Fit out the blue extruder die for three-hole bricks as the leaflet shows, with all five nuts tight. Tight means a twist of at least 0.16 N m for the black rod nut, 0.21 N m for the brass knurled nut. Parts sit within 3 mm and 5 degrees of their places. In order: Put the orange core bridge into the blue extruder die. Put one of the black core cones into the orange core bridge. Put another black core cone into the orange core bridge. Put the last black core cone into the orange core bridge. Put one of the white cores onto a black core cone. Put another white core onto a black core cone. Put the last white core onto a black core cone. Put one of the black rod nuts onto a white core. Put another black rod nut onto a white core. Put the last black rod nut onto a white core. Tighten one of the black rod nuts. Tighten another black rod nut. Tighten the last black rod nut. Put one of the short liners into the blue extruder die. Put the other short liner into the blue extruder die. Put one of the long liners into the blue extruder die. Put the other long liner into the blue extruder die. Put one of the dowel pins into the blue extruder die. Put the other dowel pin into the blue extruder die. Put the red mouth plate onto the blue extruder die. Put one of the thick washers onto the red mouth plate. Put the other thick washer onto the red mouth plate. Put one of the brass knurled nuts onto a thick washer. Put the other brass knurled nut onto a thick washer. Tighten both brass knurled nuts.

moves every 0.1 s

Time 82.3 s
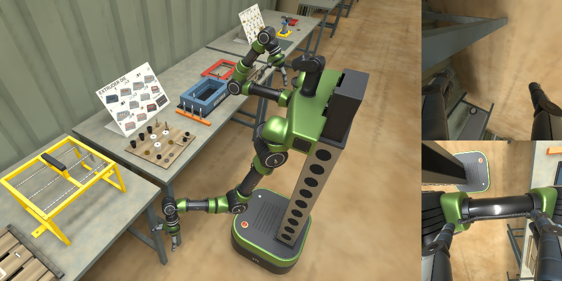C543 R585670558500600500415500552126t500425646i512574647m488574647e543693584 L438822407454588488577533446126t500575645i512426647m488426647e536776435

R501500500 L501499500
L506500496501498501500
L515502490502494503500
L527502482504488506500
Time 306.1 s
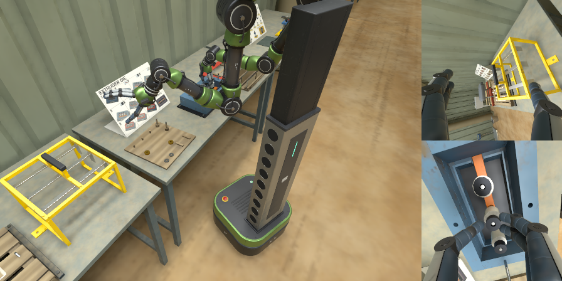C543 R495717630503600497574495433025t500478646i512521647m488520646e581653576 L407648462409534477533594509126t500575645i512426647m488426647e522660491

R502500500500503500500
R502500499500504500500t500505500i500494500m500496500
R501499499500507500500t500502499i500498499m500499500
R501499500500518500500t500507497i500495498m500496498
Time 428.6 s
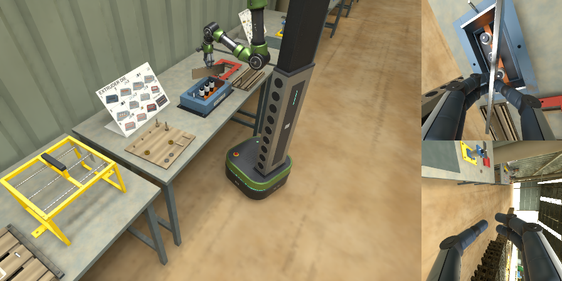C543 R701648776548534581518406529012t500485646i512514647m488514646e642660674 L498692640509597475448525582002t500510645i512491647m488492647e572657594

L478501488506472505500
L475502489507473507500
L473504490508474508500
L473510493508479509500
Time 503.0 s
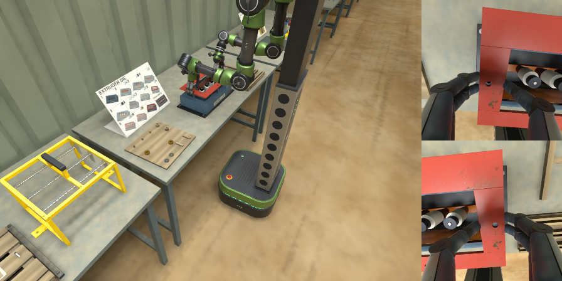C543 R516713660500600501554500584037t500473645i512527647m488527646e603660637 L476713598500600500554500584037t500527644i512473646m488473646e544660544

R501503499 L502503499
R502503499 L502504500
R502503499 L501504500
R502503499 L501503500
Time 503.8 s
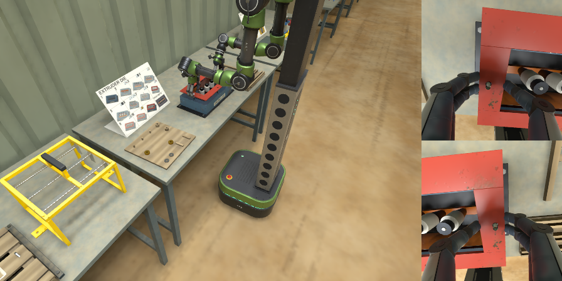C543 R516717660500600500554500584037t500473645i512527647m488527646e603660637 L476718598500600500554500584037t500527644i512473646m488473646e544660544

R501503499 L502503499
R501503499 L501503499
R501503499 L501503500
R501503500 L501503500
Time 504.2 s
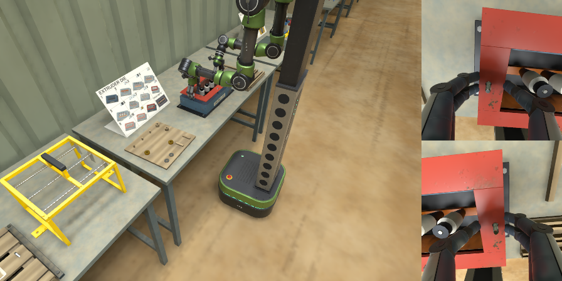C543 R516720660500600500554500584037t500473645i512527647m488527646e603660637 L476720598500600499554500584037t500527644i512473646m488473646e544660544

R501502500 L501502500
hold
R501496499 L501496499
hold
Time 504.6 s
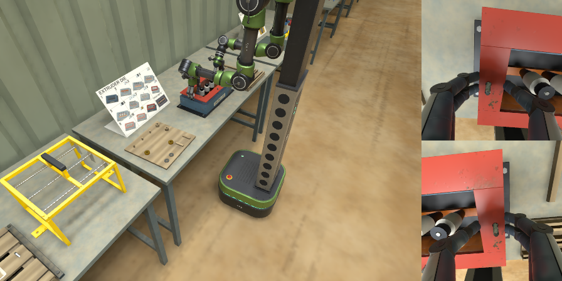C543 R516721660500600501554500584037t500473645i512527646m488527646e603660637 L476721598500600500554500584037t500527644i512473646m488473646e543660544

hold
hold
R502496499
hold
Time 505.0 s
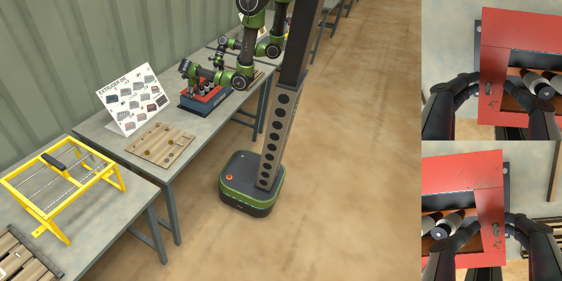C543 R515721660500600500554500584037t500473645i512527646m488527646e603660637 L476721598500600499554500584037t500527644i512473646m488473646e544660544

R502500500t500519494i500483495m500484496 L502499500t500481494i500516495m500516495
R501500500t500507499i500494499m500494499 Lt500494499i500506499m500506499
Rt500499500i500501500m500501500 Lt500501500i500499500m500499500
Rt500498500i500502500m500502500 Lt500502500i500498500m500498500
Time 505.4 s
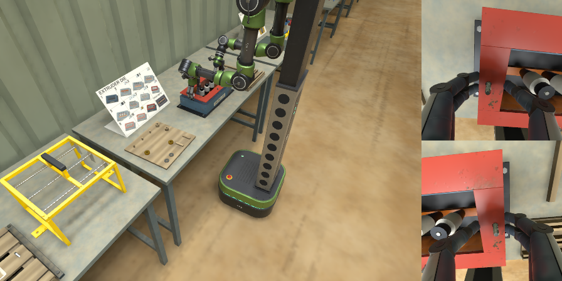C543 R516721660500600501554500584039t500472645i512528647m488528647e603660637 L476721598500600500554500584039t500528645i512472646m488472647e543660544

Rt500497500i500503500m500503500 Lt500503500i500497500m500497500
Rt500497500i500504500m500504500 Lt500504500i500497500m500497500
Rt500497500 L501500499t500503500i500497500
Lm500498500
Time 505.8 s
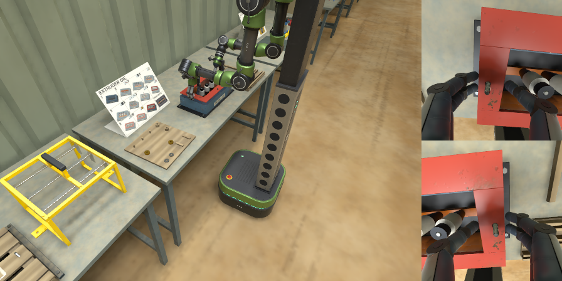C543 R515721660500600500554500584047t500468645i512532647m488532647e603660637 L476721598500600500554500584047t500532645i512468646m488468647e543660544

Rt500498500 Lt500502500i500498500m500498500
Rt500498500i500501500
R501498499 L501497500
R501491499 L501489500t500501501
R501482499m500501500 L501478500
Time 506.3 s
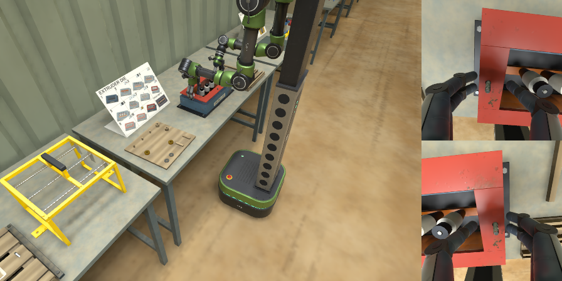C543 R516720660500600500554500584050t500466645i512533647m488533647e603660637 L476720598500600500554500584050t500534645i512467646m488467646e543660544

R501471500 L501466499
R502466500 L501460499
R502474500 L501468499
R501485499
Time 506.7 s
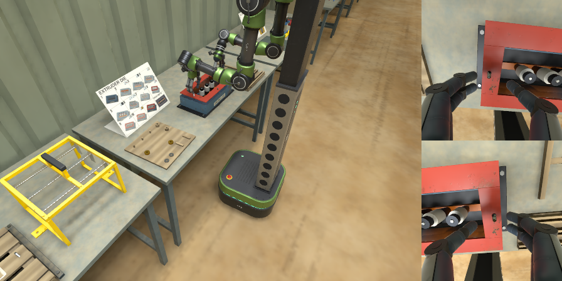C543 R516710660500600500554500584050t500466645i512533647m488533646e603660637 L476708598500600500554500584051t500535646i512467646m488467646e543660544

hold
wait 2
R501500500
hold
Li500499500m500499500
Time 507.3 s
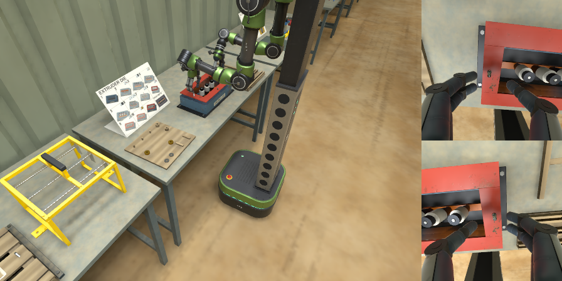C543 R516710660500600500554500584050t500466645i512533647m488533646e603660637 L476707598500600500554500584051t500535646i512467646m488467646e543660544

Lt500506502i500494502m500494502
Lt500518503i500482503m500482503
Lt500528502i500468502m500468502
Lt500533498i500468498m500468498
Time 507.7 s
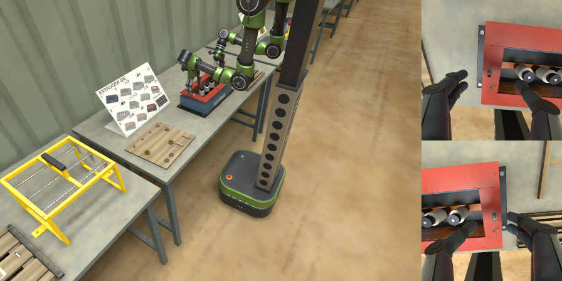C543 R516710660500600500554500584050t500466645i512533647m488533646e603660637 L476707598500600500554500584096t500556649i512443650m488443650e543660544

Li500479497m500479497
Lt500513497i500488497m500488497
hold
hold
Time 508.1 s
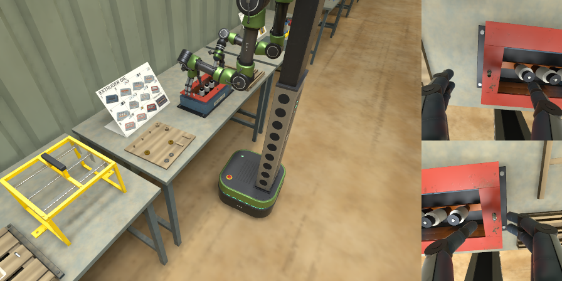C543 R516710660500600500554500584050t500466645i512533647m488533646e603660637 L476707598500600500554500584126t500574646i512427647m488427647e543660544

R501488501502499501500 L499493493500497500500t500496500i500504500m500504500
R501475505503498503500 L497489484500493500500t500489500i500512500m500512500
R503461515507496506500 L493488467500486500500t500489500i500512500m500512500
R507453526511495509500 L490491452500480500500t500490499i500511499m500511499
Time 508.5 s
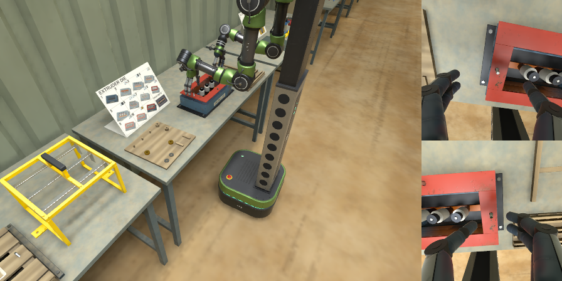C543 R516701663495600505551498586050t500466645i512533647m488533646e603660637 L474704592500600500545500589108t500564646i512438647m488438647e545660543

R514452536515495510500 L488494441500475500500t500490499i500511499m500511499
R519455544517496510500 L487496437500473500500t500489500i500511500m500511500
R525460548519497509500 L486497435499472501500t500488500i500512500m500512500
R528463551520497507500 L486498435499472501500t500488498i500513496m500513496
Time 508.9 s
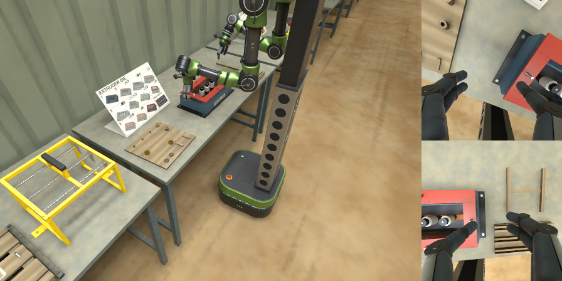C543 R522686678483596524548487587050t500466645i512533647m488533646e606660635 L469703571500600501515499599081t500550646i512452646m488452646e550660542

R532466550520498505500 L486500435499472500500t500488494i500512492m500512492
R536468550521498504500 L486503434499472500500t500487488i500513485m500513485
R539470548521499502500 L485506434499472500500t500487486i500511488m500511488
R543472547521499500500 L485508434499472501500t500489489i500511492m500511492
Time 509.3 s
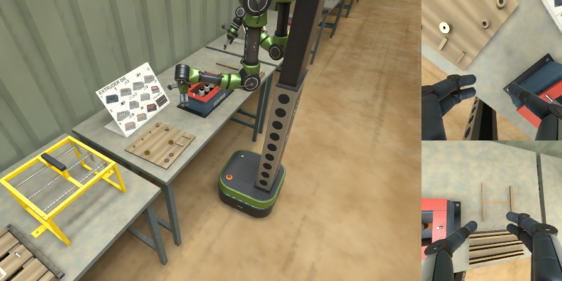C543 R534675695478587545547469583050t500466645i512533647m488533646e609659630 L464704549501600501483499598048t500533633i512469632m488469632e551660543

R545474545521500498500 L486510435499472501500t500491495i500503498m500503498
R548477545520500496500 L486513435499472500500t500498498i500504499m500504499
R549481544520500494500 L486515436498471500500t500498499i500502499m500502499
R550484545519500492500 L486517436498471500500t500494497i500506498m500506498
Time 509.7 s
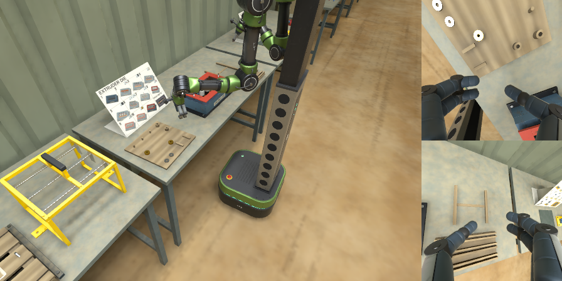C543 R550667710481575563545449574050t500466645i512533647m488533646e609659625 L458709528501600501452499588038t500528629i512474630m488474630e547660543

R551486545518500491500 L486520437499472500500t500497499i500501499m500502499
R551486546517501490500 L486522437499472500500t500493498i500505499m500505499
R551485546517501489500 L486524438499472500500t500501502i500499501m500499501
R551484546517501489500 L487526439498472501500t500502502
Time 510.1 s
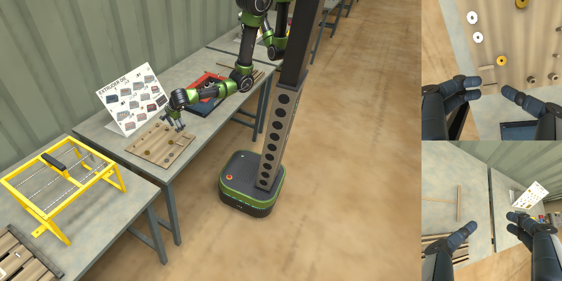C543 R567662726489563577538431562050t500466645i512533647m488533646e605659624 L453716507501600501426500567030t500524628i512476630m488477630e541660540

R551482545516501488500 L487529441498472501500
R552482544515502488500 L488533446499472501500
R553481542514502487500 L491538458499474500500
R555482541514502486500 L494541472499477500500
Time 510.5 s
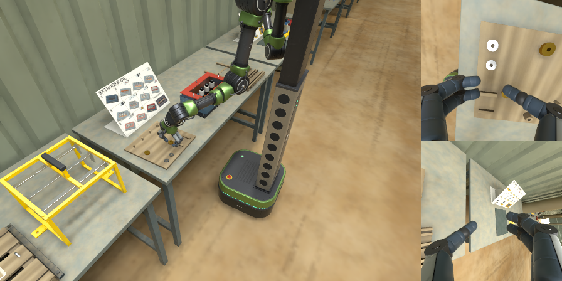C543 R584656740497550586528417549050t500466645i512533647m488533646e601660628 L449728490501600501409500541034t500526630i512475630m488475630e534659534

R556483539512502485500 L497538486499482500500
R557484538511502484500 L500532495499487501500
R555487534509502485500 L501520499499492501500
R552489530508502486500
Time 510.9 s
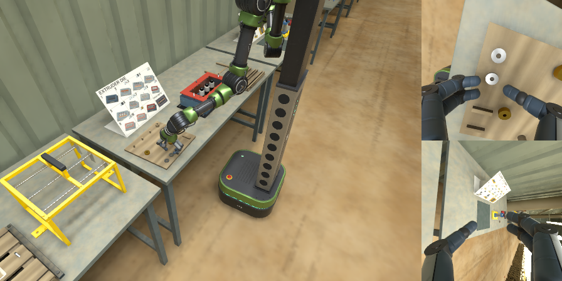C543 R602650752506539592513409538050t500466645i512533647m488533646e599660636 L449738488500600501404500527034t500526630i512475630m488475630e532659532

R543492523506501488500
R534494517504501491500
R521496510502501494500
hold
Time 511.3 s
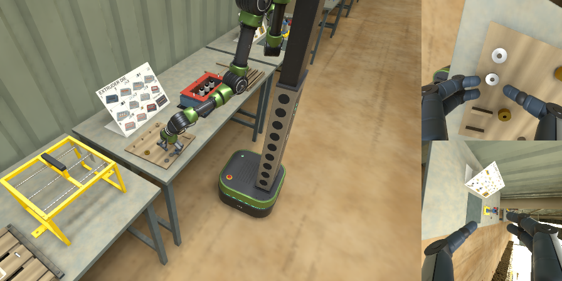C543 R613648757510535593505406534050t500466645i512533647m488533646e600660640 L449738488500600500404500527034t500526630i512475630m488475630e532659532

hold
hold
R501500500
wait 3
R501501500
hold
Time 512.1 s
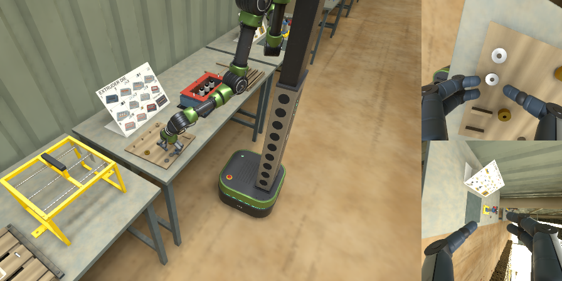C543 R613648758511534593504406534050t500466645i512533647m488533646e600660641 L449738488500600500404500527034t500526630i512475630m488475630e532659532

hold
hold
L500506500
L499512499
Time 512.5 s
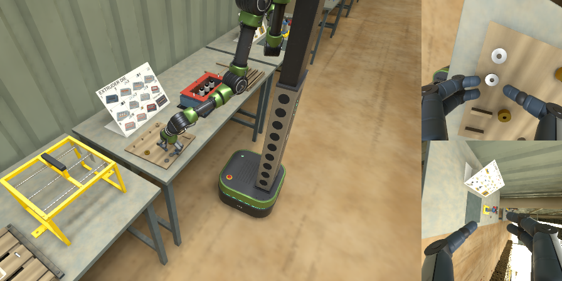C543 R613648758511534593504406534050t500466645i512533647m488533646e600660641 L448739488500600500404500527034t500526630i512475630m488475630e532659532

L499515499
L500513499499500500500
L501510500
L501507500
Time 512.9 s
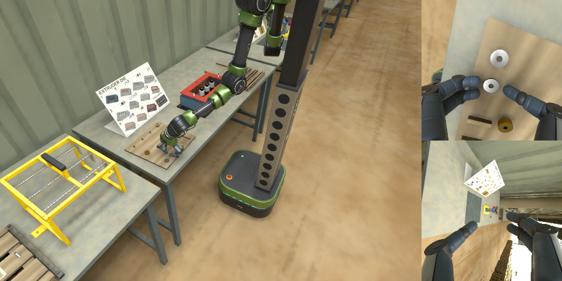C543 R613648758511534593504406534050t500466645i512533647m488533646e600660641 L448744488500600500404500527034t500526630i512475630m488475630e530658531

hold
L501501500
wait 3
Lt500496500i500504500m500504500
Lt500495500i500505500m500505500
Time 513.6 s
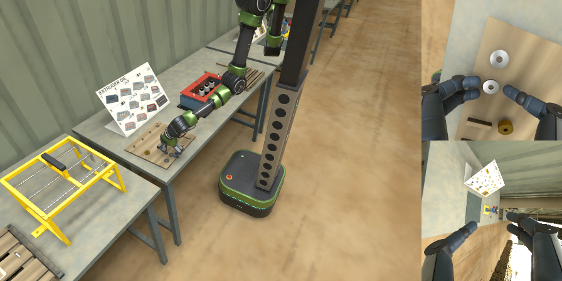C543 R613648758511534593504406534050t500466645i512533647m488533646e600660641 L448744488500600499404500527033t500525629i512476630m488476630e530658531

Lt500495500
Lt500495500i500505500m500505500
Lt500495500i500505500m500505500
Lt500495500i500505500m500505500
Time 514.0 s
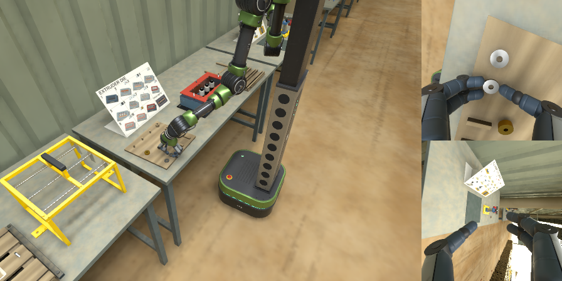C543 R613648758511534593504406534050t500466645i512533647m488533646e600660641 L448744488500600499404500527020t500519629i512482630m488482630e530658531

Lt500495500i500505500m500505500
Lt500495500i500505500m500505500
Lt500499500i500501500m500501500
L501501500t500499499i500501499m500502499
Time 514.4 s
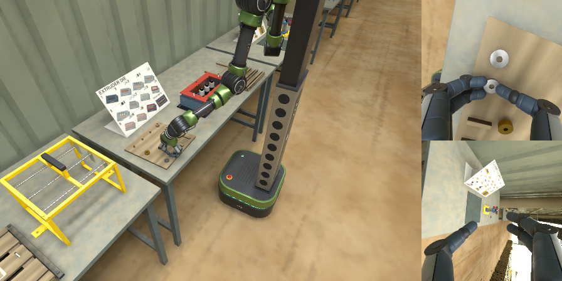C543 R613648758511534593504406534050t500466645i512533647m488533646e600660641 L448744488500600499404500527013t500515629i512485631m488485631e530658531

Lt500499498i500502498m500502498
Lt500497498i500503498m500503498
Lt500497499
Li500503499
